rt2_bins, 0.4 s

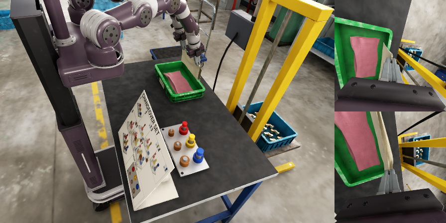R 630 -13 1016, 32 -3 -95, 94 -12 32, 3. L 657 197 1013, 31 -4 -95, 94 -12 32, 3. Base. Camera -57 -879 1660, 36 62 -70, 89 -45 5

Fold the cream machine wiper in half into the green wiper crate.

0 128 128 128 128 128 128 252 128 128 128 128 128 128 252 128 128 128
